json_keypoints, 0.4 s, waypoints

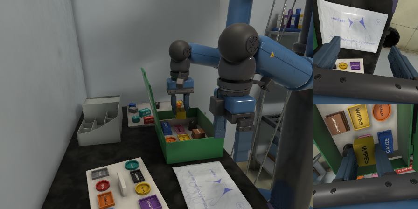R 385 -51 107, 0 -1 -100, 100 -7 0, 35. L 361 301 160, 2 1 -100, 0 100 1, 94. Base. Camera 581 717 432, -13 -93 -35, -99 16 -5
{"right": {"points": [385.2, -50.6, 227.2, 357.8, -49.6, 107.2, 412.8, -53.2, 107.2]}, "left": {"points": [358.7, 299.6, 280.2, 360.7, 357.7, 160.7, 360.6, 243.7, 159.7]}, "base": [0.0, 0.0, 0.000]}

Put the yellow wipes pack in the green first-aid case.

{"right": {"points": [382.0, -1.4, 180.9, 355.7, -1.4, 60.9, 408.9, -2.1, 61.0]}, "left": {"points": [358.7, 299.8, 280.2, 360.7, 357.8, 160.7, 360.7, 243.8, 159.7]}, "base": [0.1, -0.1, 0.000]}
